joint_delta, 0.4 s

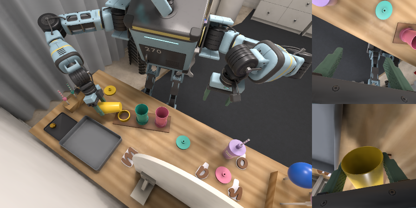R joints 117 62 -108 117 -89 51 -55, 463 -220 78, 15 40 -90, -94 -24 -26, 64. L joints 135 65 -84 122 110 -105 60, 388 300 292, 0 1 -100, 0 -100 -1, 80. Torso joints 418. Base. Camera 814 147 814, -53 -12 -84, -28 96 4

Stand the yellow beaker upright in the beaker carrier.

R540527486572384475466495 L505499503499504496501500 T497 B500500500
